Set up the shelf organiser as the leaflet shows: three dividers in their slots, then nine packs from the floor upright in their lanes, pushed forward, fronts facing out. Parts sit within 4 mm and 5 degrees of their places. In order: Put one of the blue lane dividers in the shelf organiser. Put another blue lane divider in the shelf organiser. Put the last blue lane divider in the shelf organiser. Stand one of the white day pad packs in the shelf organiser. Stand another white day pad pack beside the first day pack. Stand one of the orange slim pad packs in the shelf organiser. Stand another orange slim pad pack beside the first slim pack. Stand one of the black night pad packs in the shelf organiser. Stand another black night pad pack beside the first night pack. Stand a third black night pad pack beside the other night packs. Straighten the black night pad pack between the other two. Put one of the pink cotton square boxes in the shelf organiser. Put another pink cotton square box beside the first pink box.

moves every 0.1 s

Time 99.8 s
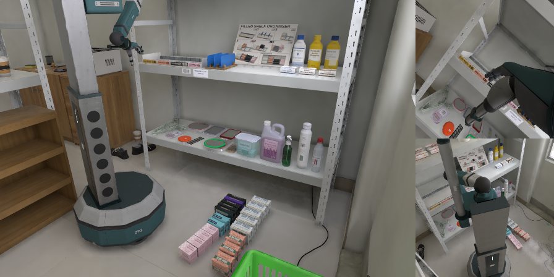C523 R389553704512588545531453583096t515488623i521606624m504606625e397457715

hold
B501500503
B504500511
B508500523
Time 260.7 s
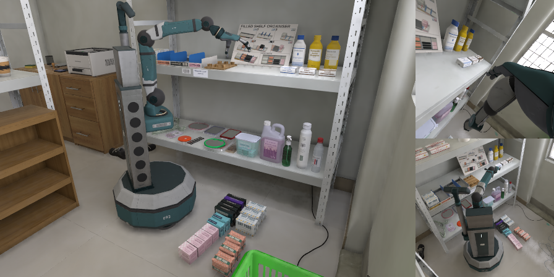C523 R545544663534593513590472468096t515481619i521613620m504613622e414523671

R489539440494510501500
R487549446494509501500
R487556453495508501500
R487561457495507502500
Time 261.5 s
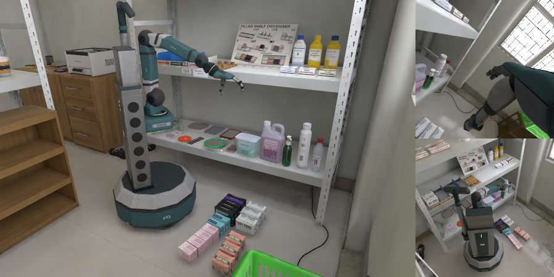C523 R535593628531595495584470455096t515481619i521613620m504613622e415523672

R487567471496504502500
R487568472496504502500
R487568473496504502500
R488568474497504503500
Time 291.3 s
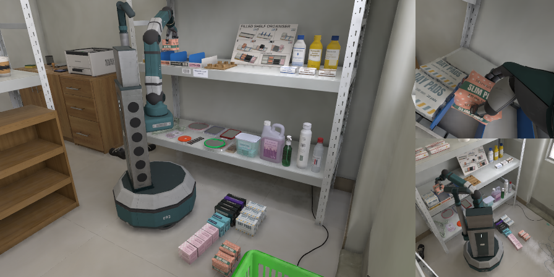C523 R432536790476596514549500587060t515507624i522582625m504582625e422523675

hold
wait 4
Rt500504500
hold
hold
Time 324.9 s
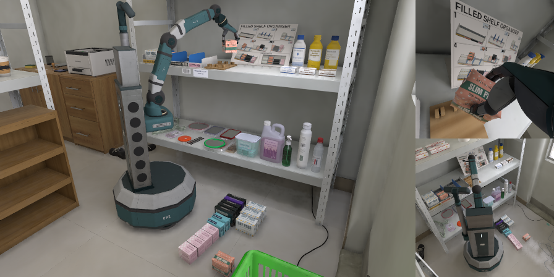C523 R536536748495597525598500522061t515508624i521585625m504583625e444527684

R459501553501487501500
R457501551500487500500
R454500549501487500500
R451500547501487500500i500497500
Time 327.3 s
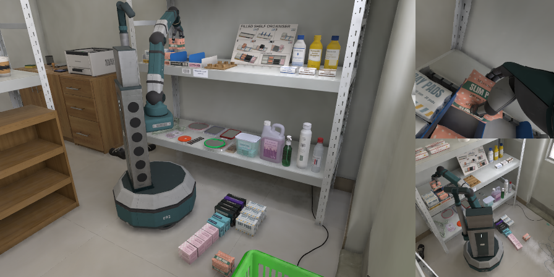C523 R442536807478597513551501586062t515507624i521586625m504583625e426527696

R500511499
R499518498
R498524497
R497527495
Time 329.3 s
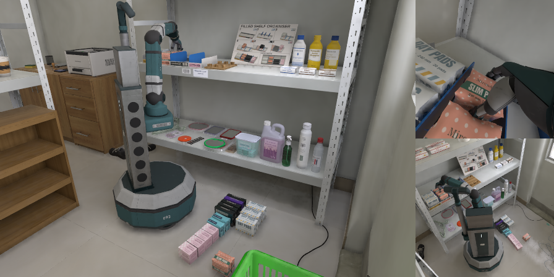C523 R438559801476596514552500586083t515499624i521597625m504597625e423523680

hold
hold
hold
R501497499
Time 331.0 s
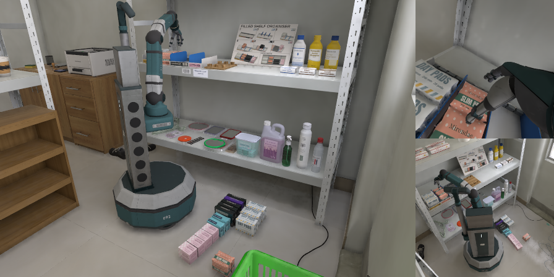C523 R439542800476596515552500585096t515491624i521601626m504603626e423524684

R500495500e500495500
R500488500e500487500
R500483500e500482500
R500486500e500485499
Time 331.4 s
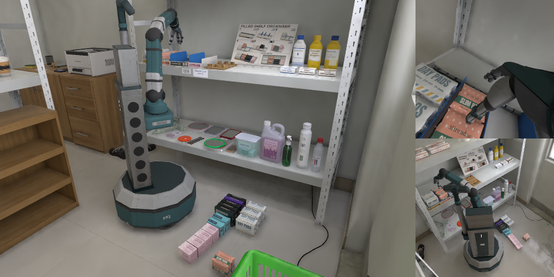C523 R439537800476596515552500585096t515491624i521601626m504603626e423519684

R500493500e500492499
hold
hold
hold
B500500494
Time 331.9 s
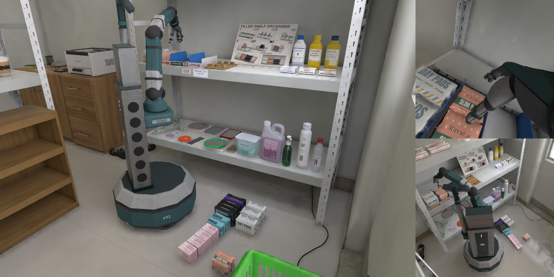C523 R439535800476596515552500585096t515491624i521601626m504603626e423517684

B500500483
B500500470
R501500499 B500500458
B500500447
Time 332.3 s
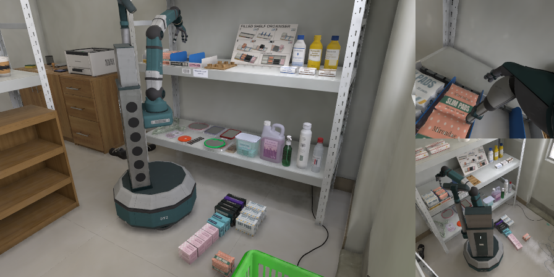C523 R450536797477596516559500581096t515491624i521601626m504603626e425517683

B500500438
B501500430
R501499500 B501500426
B500500423
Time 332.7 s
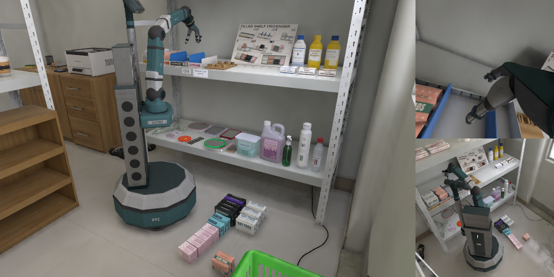C523 R476535786481596521574500567096t515491624i521601626m504603626e429517679

B500500422
B500500423
B500500428
B500500434
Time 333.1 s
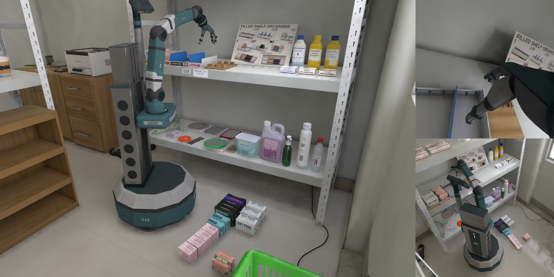C523 R502535767486596524587500549096t515491624i521601626m504603626e432517674

B501500443
B501500452
R499500500 B500500463
B500500476
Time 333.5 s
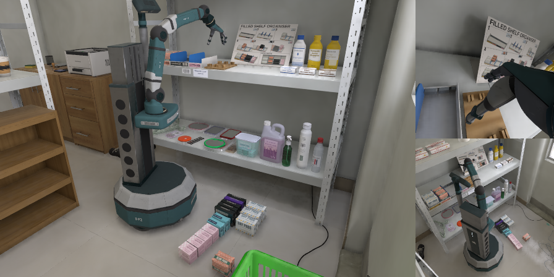C523 R516535752490596526593500535096t515491624i521601626m504603626e433517670

B500500489
R500500500 B495500501
B483500510
B470500517
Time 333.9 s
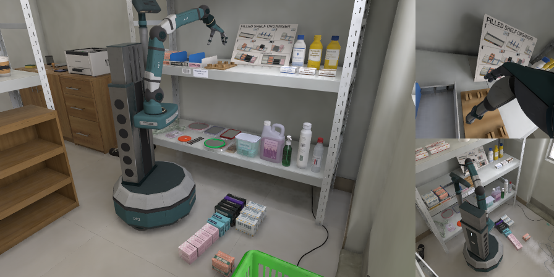C523 R514536752490596526594500535096t515491624i521601626m504603626e430517670

B458499523
R499500500 B449499529
R499500501 B441498532
B438498533
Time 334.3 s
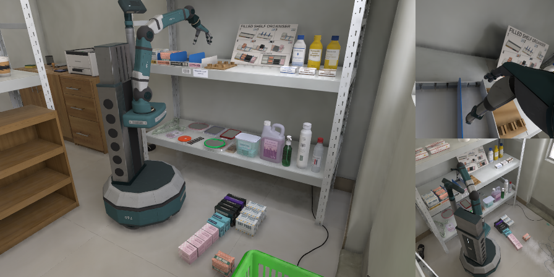C523 R486536765488596525591500542096t515491624i521601626m504603626e409517677

B437498533
B440498531
B446498529
B455499523
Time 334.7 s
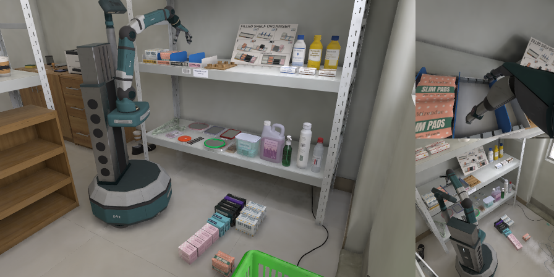C523 R451535777486596524586500551096t515491624i521601626m504603626e383517682

B466499516
R501500499 B480500510
hold
hold
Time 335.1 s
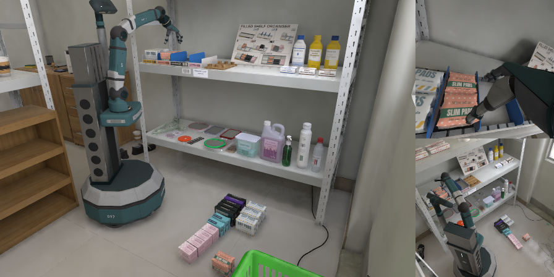C523 R438535780485596524585500553096t515491624i521601626m504603626e373517683

hold
hold
hold
R506500493500502500500t500497499i500504499m500503500
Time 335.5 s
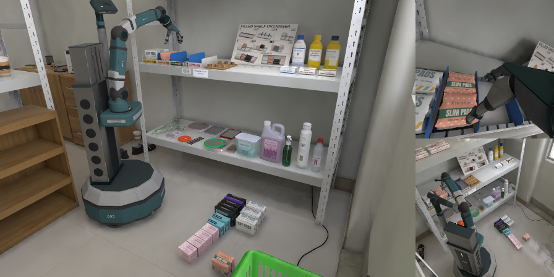C523 R438535780485596524585500553096t515491624i521601626m504603626e373517683

R514500484500505500500t500488494i500515492m500515493
R526499471501508499500t500480490i500527482m500526484
R537500460501512499500t500476484m500522485
R544500449501514498500t498483488i500516488
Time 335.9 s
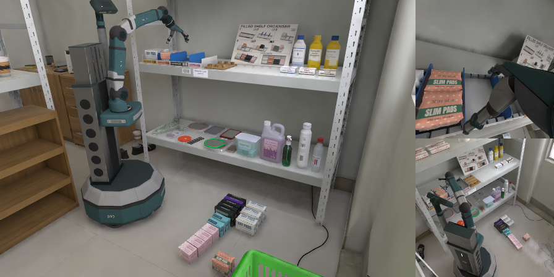C523 R448535770488596526590499543096t515473615i521623612m504625613e372517680

R546500443502516497500t500491492m500506495
R546500439502516496500t500497496
R543500436502517495500i500501499
R540501433502517494500
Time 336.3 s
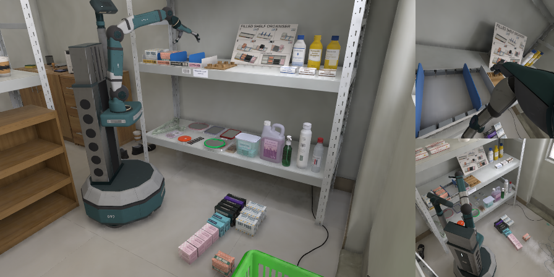C523 R467535746500595531598493521096t515464607i521629607m504630608e369516674

R536500430502517493500
R531500427502517492500
R526501426501517492500
R521502425501517492500
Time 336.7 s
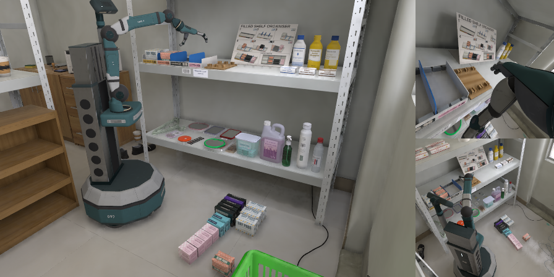C523 R480535718517593533599483497096t515464606i521630607m504631608e362516671

R518506426500516493500
R513514428499515495500
R509524432498515497500
R506538440498513498500
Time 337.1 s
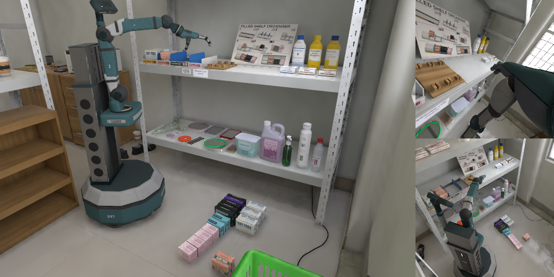C523 R487541690531591528594476475096t515464606i521630607m504631608e356516671

R503550448498511499500
R501558455498509499500
R499563460499508500500
R498568465499507500500
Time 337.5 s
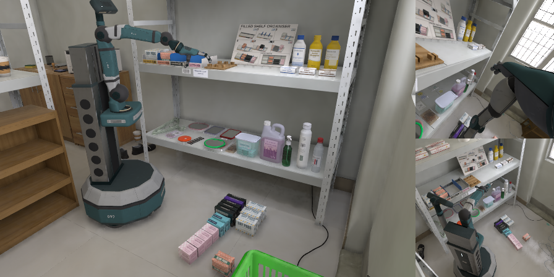C523 R488564672535591522589475463096t515464606i521630607m504631608e355516672

R498570468498506500500
R498570471498506500500
R497570474499505501500
R497570476499505501500
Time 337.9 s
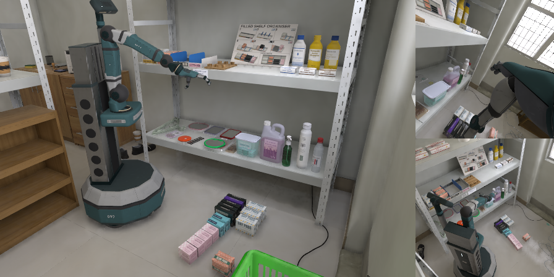C523 R487594660537591518586474456096t515464606i521630607m504631608e364516672

R497570477499505500500
R498571478499504500500
R499571478499504500500
R500571478499504500500
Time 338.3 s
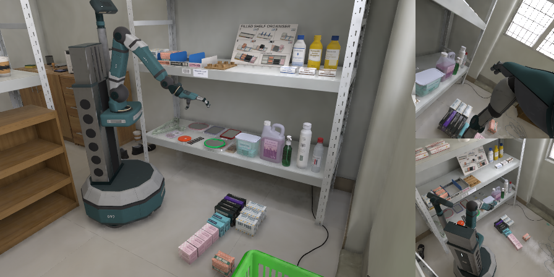C523 R487625651537592515583474451096t515464606i521630607m504631608e385519667

R502570479499504501500
R504570479499503502500
R507570480500503503500
R510570480501503505500
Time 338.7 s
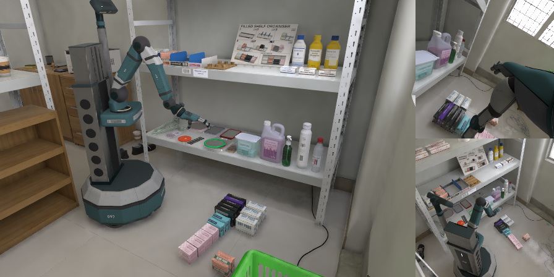C523 R488655643535593512581476447096t515464606i521630607m504631608e413532658

R513569480501503507500
R517568480502502509500
R521567480502502510500
R525566481503501510500
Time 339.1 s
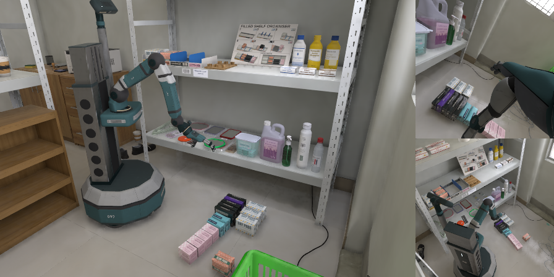C523 R495685635524596514582488444096t515464606i521630607m504631608e432554649

R529565482503501509500
R534563483502500508500
R537561484502500508500
R539560484502500507500
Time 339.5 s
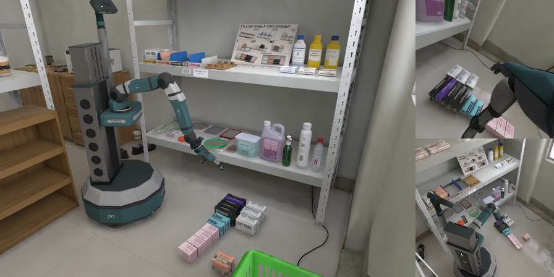C523 R508713629510598518582502443096t515464606i521630607m504631608e443581645

R540558484502500505500
R539554486501500503500
R535548488500500501500
R526535491500500500500
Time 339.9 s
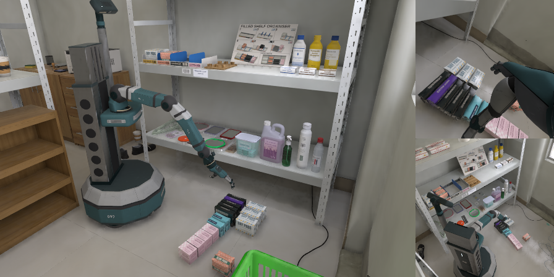C523 R524737623503598520582509443096t515464606i521630607m504631608e444614644

R517521493
R510508496
hold
hold
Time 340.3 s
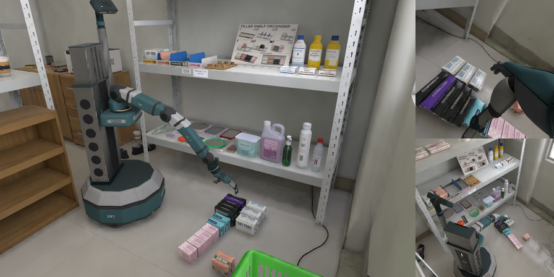C523 R528743622504598520582509443096t515464606i521630607m504631608e441627645

R501499500500500500500
hold
hold
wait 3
R500501500
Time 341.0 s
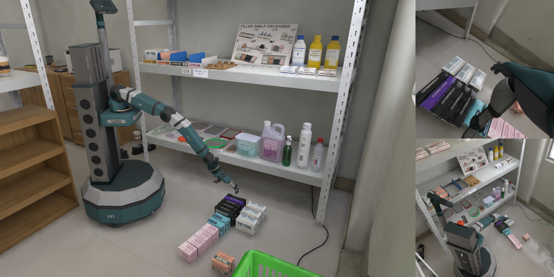C523 R528742622504598520582509443096t515464606i521630607m504631608e441627645

R500506500e500506500
R500513500e500513500
R500520500e500520500
R500524499e498526500
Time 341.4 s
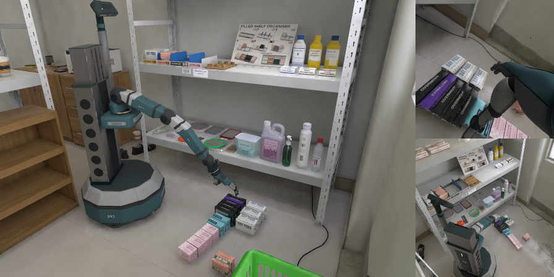C523 R528748622504598520582509443096t515464606i521630607m504631608e441632645

R500526500e497529501
R500521500e499523500
R500519500e500520500
R500518500e500518500
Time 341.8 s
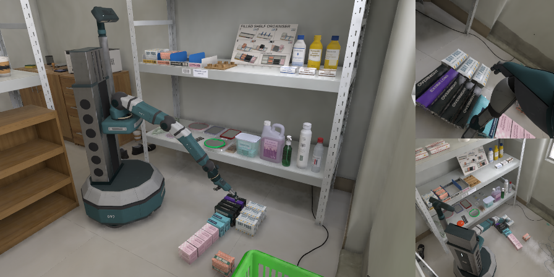C523 R528757622504598520582509443096t515464606i521630607m504631608e440643645

R500518500e501517500
R500518500e501518500
R500520500e500520500
R500519500e500520500
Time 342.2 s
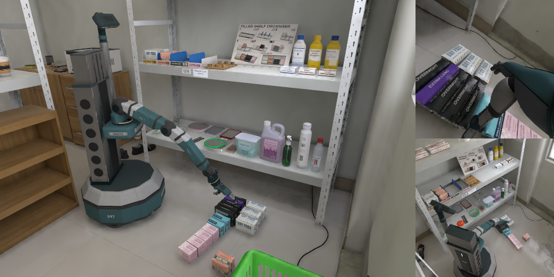C523 R528766622504598520582509443096t515464606i521630607m504631608e441651645

R500519500e500519500
R500518500e501518500
R500519500e500519500
R500518499e500518500
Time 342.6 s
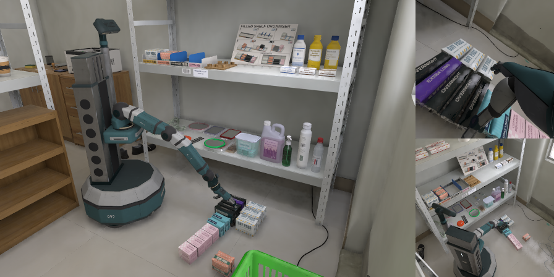C523 R528774622504598520582509443096t515464606i521630607m504631608e441659645

R500514500e502512499
R500508500e503505499
hold
R500500500
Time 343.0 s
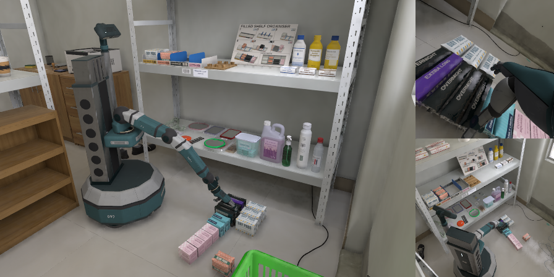C523 R528778622504598520582508443096t515464606i521630607m504631608e441662645

hold
hold
R500501500
R500503500
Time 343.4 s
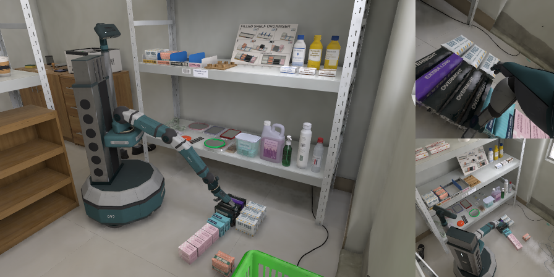C523 R528778622504598520582509443096t515464606i521630607m504631608e441662645

R499505500
R499509500500499500500
R498512501
R496514503
